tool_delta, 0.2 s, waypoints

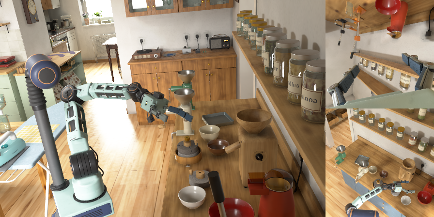R 15 511 1130, 64 20 -75, 66 37 66, 138. Base. Camera 929, -4 38 93, 99 10 0

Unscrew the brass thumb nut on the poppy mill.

R500500500 B502507500
